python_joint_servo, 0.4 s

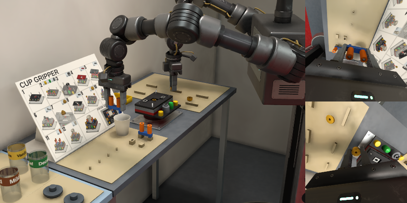R joints 119 13 -120 116 -58 16 -5, 457 -115 102, 0 0 -100, -25 97 0, 25. L joints 114 9 -133 59 -68 40 21, 662 219 150, 0 0 -100, 88 -47 0, 55. Torso joints 666. Base. Camera 455 1579 728, 5 -92 -38, -100 -5 0
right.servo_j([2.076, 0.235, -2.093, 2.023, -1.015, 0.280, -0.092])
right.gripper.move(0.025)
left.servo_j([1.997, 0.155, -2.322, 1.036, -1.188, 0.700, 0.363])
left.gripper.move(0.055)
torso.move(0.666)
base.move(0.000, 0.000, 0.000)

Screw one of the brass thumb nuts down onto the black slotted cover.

right.servo_j([2.125, 0.048, -2.136, 1.801, -0.934, 0.420, -1.033])
right.gripper.move(0.014)
left.gripper.move(0.049)
